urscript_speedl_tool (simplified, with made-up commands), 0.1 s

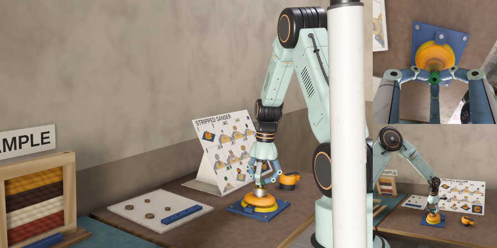R 267 428 1254, -2 100 0, 59 1 -81, 20, tips 0 -19 131, 16 8 131, -15 9 132. Base. Camera 1365, 1 18 98, 100 -3 0

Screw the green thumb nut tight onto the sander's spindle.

speedl(in_tool([-0.004, 0.002, 0.000, 0.01, 0.01, 0.84]), a=5)
rq_move(246)
set_thumb([0.000, 0.000, 0.000])
set_index([0.000, 0.000, 0.000])
set_middle([0.000, 0.000, 0.000])
set_base([0.000, 0.000, 0.00])
